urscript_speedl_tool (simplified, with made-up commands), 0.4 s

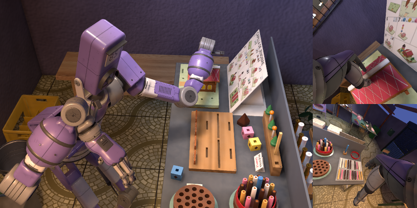R -147 887 709, 0 100 0, 82 0 -57, 96, tips 15 -12 123, 21 106 124, 4 106 125, -13 107 122. L 218 1215 1670, -11 99 2, -12 0 -99, 16, tips 15 -25 124, 15 -68 126, 6 -44 66, -10 -41 60. Base. Camera 2171, -2 66 75, 100 3 0

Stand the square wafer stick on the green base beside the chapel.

right: speedl(in_tool([0.000, 0.000, 0.000, 0.00, 0.00, 0.00]), a=5)
right: rq_move(0)
right: set_thumb([0.000, 0.000, 0.000])
right: set_index([0.000, 0.000, 0.000])
right: set_middle([0.000, 0.000, 0.000])
right: set_ring([0.000, 0.000, 0.000])
left: speedl(in_tool([0.001, 0.002, -0.039, 0.00, 0.00, 0.00]), a=5)
left: rq_move(210)
left: set_thumb([0.000, -0.003, 0.000])
left: set_index([0.000, 0.000, 0.000])
left: set_middle([0.000, -0.001, 0.014])
left: set_ring([0.000, -0.001, 0.006])
set_base([0.000, 0.000, 0.000])
